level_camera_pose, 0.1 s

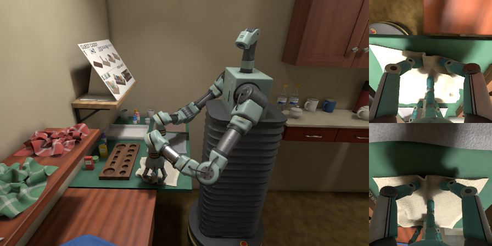R -115 694 979, -1 99 -12, 89 -5 -46, 47, tips 0 -32 146, 26 15 145, -28 16 146. L -121 695 815, -1 99 12, -85 5 -53, 42, tips 0 29 145, 23 -13 145, -27 -16 146. Base. Camera 1511, 2 43 90, 100 -4 0
R471673495499599488589495454047t500500500i500500500m500500500 L470674454499599512415505447042t500500500i500500500m500500500 B500500500

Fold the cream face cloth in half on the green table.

R472674495500599488589495454059t500494500i508505501m496502500 L470674453499599512415506447060t500508501i511494502m495497500
